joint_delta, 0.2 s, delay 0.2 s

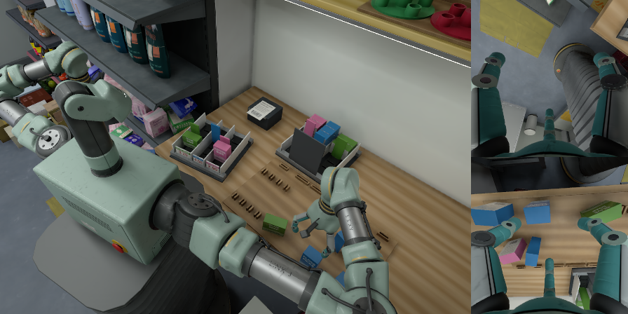R joints 64 101 -60 130 -119 112 133, 256 -462 145, -3 1 -100, 75 67 -2, 99, tips 0 -58 147, 50 29 147, -49 28 146. L joints 110 89 -87 136 -122 134 -48, 272 400 205, 0 0 -100, 68 -74 0, 142, tips 0 82 147, 71 -41 147, -71 -41 147. Torso joints 381. Base. Camera -200 -450 929, 57 32 -75, 50 -87 1

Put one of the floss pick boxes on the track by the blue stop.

R489626415374559373341501t500500500i500500500m500500500 L500499500499500500500500t500500500 B500500500
